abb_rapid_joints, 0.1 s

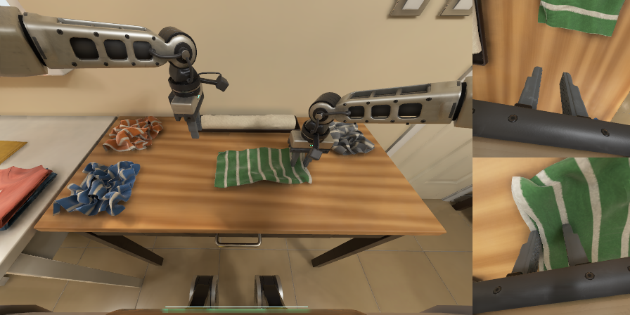R joints 95 41 -119 93 -87 64 -127, 465 -212 813, 0 1 -100, 4 100 1, 31. L joints 104 27 -109 86 -77 79 -38, 491 117 932, -1 0 -100, -100 7 1, 26. Torso joints 382. Base. Head 0 50. Camera 117 0 1251, 65 0 -76, 0 -100 0
T_ROB_R: MoveAbsJ [95.0,40.7,-119.1,93.2,-86.7,63.7,-127.3], vmax, fine, tool0;
T_ROB_R: g_MoveTo 31.5;
T_ROB_L: MoveAbsJ [103.6,26.9,-108.9,86.2,-76.5,78.6,-38.1], vmax, fine, tool0;
T_ROB_L: g_MoveTo 26.2;
Set_torso [382.2];
Set_base [0.0,0.0,0.0];
Set_head [0.0,49.7];

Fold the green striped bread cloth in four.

T_ROB_R: MoveAbsJ [94.6,40.2,-119.2,93.1,-87.1,63.3,-126.7], vmax, fine, tool0;
T_ROB_R: g_MoveTo 26.5;
T_ROB_L: MoveAbsJ [103.6,26.9,-108.9,86.0,-76.4,78.6,-38.3], vmax, fine, tool0;
Set_head [0.1,49.6];
